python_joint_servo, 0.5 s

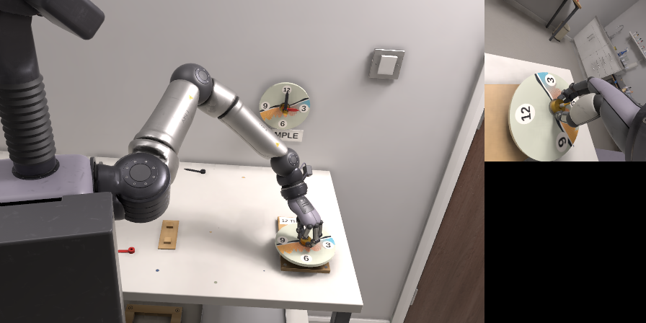R joints 114 21 -58 101 15 -34 92, 181 -554 58, 0 0 -100, -92 -39 0, 16, tips 6 25 104, 19 53 105, 5 53 105, -8 36 47. Torso joints 784. Base. Camera -613 -147 830, 81 -23 -54, -24 -97 6
arm.servo_j([1.987, 0.371, -1.006, 1.760, 0.267, -0.598, 1.608])
arm.gripper.move(0.016)
arm.move_thumb(0.006, 0.025, 0.104)
arm.move_index(0.019, 0.053, 0.105)
arm.move_middle(0.005, 0.053, 0.105)
arm.move_ring(-0.008, 0.036, 0.047)
torso.move(0.784)
base.move(0.000, 0.000, 0.000)

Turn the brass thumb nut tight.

arm.servo_j([1.969, 0.385, -1.012, 1.717, 0.287, -0.671, 1.653])
arm.gripper.move(0.001)
arm.move_thumb(0.023, 0.057, 0.088)
arm.move_index(0.017, 0.038, 0.099)
arm.move_middle(0.004, 0.037, 0.097)
